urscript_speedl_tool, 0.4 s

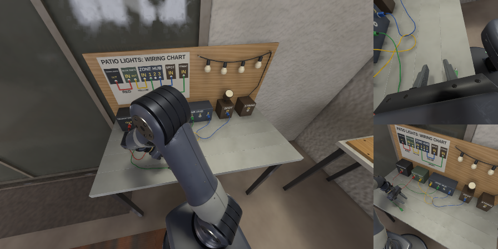R -88 570 378, 67 71 22, 36 -5 -93, 39. Camera 660, -1 70 72, 100 1 0

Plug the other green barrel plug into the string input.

speedl(in_tool([-0.109, 0.088, -0.027, -0.32, -0.04, 0.49]), a=5)
rq_move(165)
